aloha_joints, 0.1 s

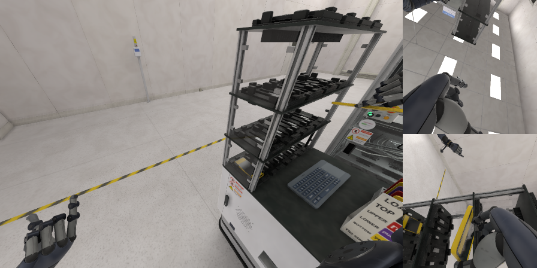R joints 11 132 -56 57 25 104 33, 315 -638 439, 66 8 -75, 12 97 21, 47, tips 16 5 124, 15 90 125, 6 45 63, -10 43 56, -22 42 51. L joints -26 14 14 129 -24 44 -28, 405 244 271, 83 11 55, 14 91 -39, 72, tips 15 12 123, 15 -106 123, 6 -44 74, -10 -41 66, -22 -39 59. Torso joints 719. Base. Head -20 34. Camera 133 -31 598, 77 -28 -57, -34 -94 0
[-0.460, 0.245, 0.238, 2.254, -0.422, 0.769, -0.494, 0.75, 0.015, 0.012, 0.123, 0.015, -0.106, 0.123, 0.006, -0.044, 0.074, -0.010, -0.041, 0.066, -0.022, -0.039, 0.059, 0.190, 2.302, -0.975, 0.995, 0.441, 1.808, 0.569, 0.49, 0.016, 0.005, 0.124, 0.015, 0.090, 0.125, 0.006, 0.045, 0.063, -0.010, 0.043, 0.056, -0.022, 0.042, 0.051, 0.719, 0.000, 0.000, 0.000, -0.351, 0.601]

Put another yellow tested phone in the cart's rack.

[-0.461, 0.245, 0.238, 2.254, -0.421, 0.769, -0.494, 0.74, 0.015, 0.012, 0.123, 0.015, -0.106, 0.123, 0.006, -0.044, 0.073, -0.010, -0.040, 0.065, -0.021, -0.039, 0.059, 0.163, 2.304, -0.873, 0.972, 0.422, 1.788, 0.481, 0.33, 0.016, 0.031, 0.122, 0.016, 0.063, 0.124, 0.006, 0.044, 0.063, -0.010, 0.043, 0.056, -0.021, 0.042, 0.052, 0.719, 0.000, 0.000, 0.000, -0.351, 0.601]
